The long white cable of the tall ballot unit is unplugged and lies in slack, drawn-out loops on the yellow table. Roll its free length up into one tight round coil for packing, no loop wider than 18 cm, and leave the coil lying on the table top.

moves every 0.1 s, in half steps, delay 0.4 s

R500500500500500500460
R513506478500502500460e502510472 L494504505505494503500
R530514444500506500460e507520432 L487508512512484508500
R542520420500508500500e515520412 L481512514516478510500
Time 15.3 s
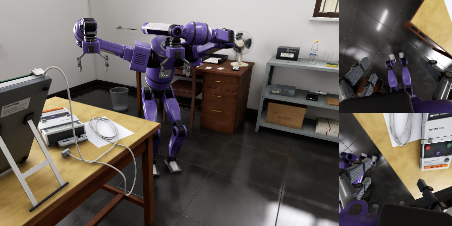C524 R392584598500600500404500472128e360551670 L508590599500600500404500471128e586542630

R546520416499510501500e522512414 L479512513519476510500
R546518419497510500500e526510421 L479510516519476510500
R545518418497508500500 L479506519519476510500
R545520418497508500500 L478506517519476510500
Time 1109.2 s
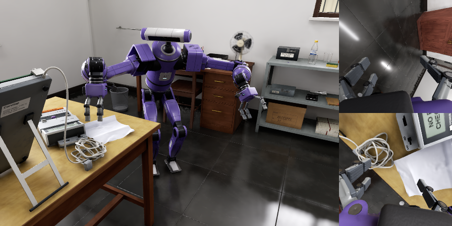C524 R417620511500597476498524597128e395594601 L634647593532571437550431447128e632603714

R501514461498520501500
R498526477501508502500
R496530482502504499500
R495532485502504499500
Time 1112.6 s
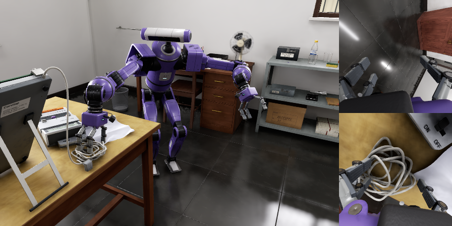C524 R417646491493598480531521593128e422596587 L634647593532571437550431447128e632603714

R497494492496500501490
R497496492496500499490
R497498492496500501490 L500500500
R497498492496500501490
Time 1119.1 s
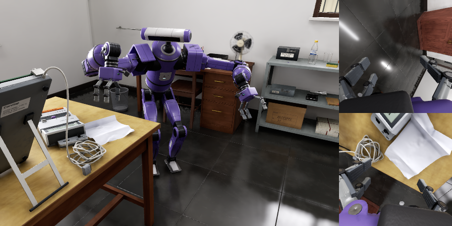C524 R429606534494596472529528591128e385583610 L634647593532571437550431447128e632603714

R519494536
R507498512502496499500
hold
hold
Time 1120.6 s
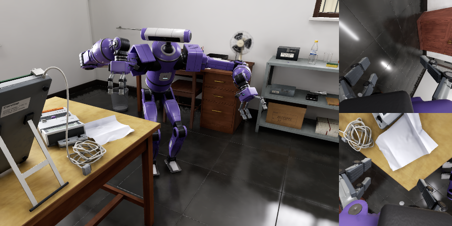C524 R437603551496596473509528596128e379574618 L634647593532571437550431447128e632603714

done
